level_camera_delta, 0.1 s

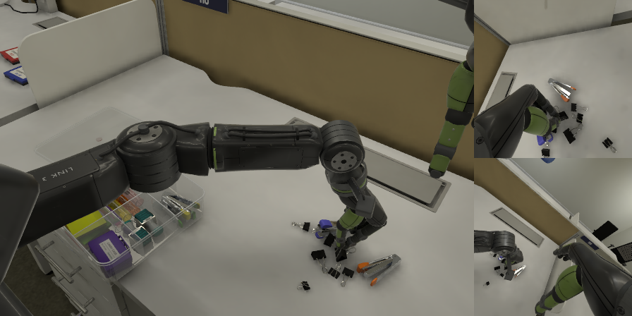R 240 248 333, 0 100 0, 63 0 78, 96, tips 15 -12 123, 21 106 124, 4 106 125, -13 107 122, -28 104 102. L 210 581 450, -28 96 -6, -96 -28 -9, 0, tips 15 -38 124, 17 -47 124, 6 -44 73, -10 -40 65, -21 -39 59. Camera 618, 1 64 77, 100 -1 0

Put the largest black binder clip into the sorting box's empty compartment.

R500500500500500500500 L500486500500500500500t501491497i501507497m500500497r500500497l501500497
